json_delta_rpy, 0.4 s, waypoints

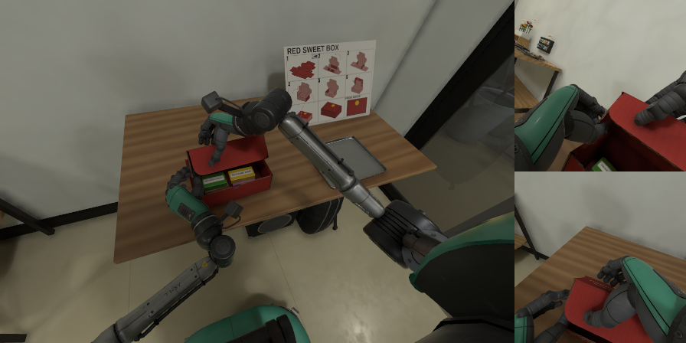R 531 -53 874, -3 47 -88, 100 10 2, 63, tips 17 7 125, 21 85 126, 4 85 126, -13 85 122, -27 89 109. L 516 4 822, 94 -24 -23, -32 -85 -42, 0, tips 16 -37 125, 21 -55 126, 4 -48 124, -13 -56 121, -28 -50 110. Base. Head -20 41. Camera 153 -28 1245, 58 -25 -77, -33 -94 6

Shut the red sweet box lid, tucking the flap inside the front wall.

{"right": {"position": {"x": 2.7, "y": -1.2, "z": -7.5}, "rotation": {"roll": 0.2, "pitch": -1.4, "yaw": -0.2}, "grip": 0.64, "thumb": {"thumb_x": -3.0, "thumb_y": 2.2, "thumb_z": 0.0}, "middle": {"middle_x": 0.0, "middle_y": 0.2, "middle_z": 0.0}, "ring": {"ring_x": -0.3, "ring_y": 0.1, "ring_z": 0.0}, "little": {"little_x": -0.2, "little_y": 1.1, "little_z": -0.4}}, "left": {"position": {"x": 0.2, "y": -0.4, "z": 1.5}, "rotation": {"roll": 0.2, "pitch": 0.0, "yaw": -0.2}, "thumb": {"thumb_x": -3.8, "thumb_y": -12.9, "thumb_z": -4.4}, "index": {"index_x": -0.8, "index_y": 9.5, "index_z": -3.4}, "middle": {"middle_x": 0.0, "middle_y": -0.2, "middle_z": -0.8}, "ring": {"ring_x": 0.0, "ring_y": 0.2, "ring_z": -0.1}, "little": {"little_x": 0.0, "little_y": -1.3, "little_z": 0.0}}, "base": {"forward": -0.1, "left": -0.3, "turn_left": 0.0}}
